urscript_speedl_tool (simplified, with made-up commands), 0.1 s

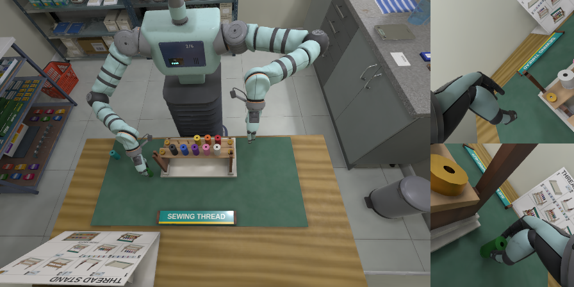R -365 856 324, 0 100 0, 25 0 -97, 12, tips 12 21 104, 12 56 105, 5 36 54. L 96 646 382, -1 100 0, 1 0 100, 25, tips 12 -13 104, 12 -65 105, 5 -36 62. Base. Camera 913, -5 88 48, 100 5 0

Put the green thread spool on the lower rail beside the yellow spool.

right: speedl(in_tool([0.010, -0.025, -0.104, 0.01, 0.00, -0.04]), a=5)
right: rq_move(255)
right: set_thumb([0.000, 0.000, 0.000])
right: set_index([0.000, 0.000, 0.000])
right: set_middle([0.000, 0.000, 0.000])
left: speedl(in_tool([0.000, 0.000, 0.000, 0.00, 0.00, 0.00]), a=5)
left: rq_move(176)
left: set_thumb([0.000, 0.000, 0.000])
left: set_index([0.000, 0.000, 0.000])
left: set_middle([0.000, 0.000, 0.000])
set_base([0.000, 0.000, 0.00])
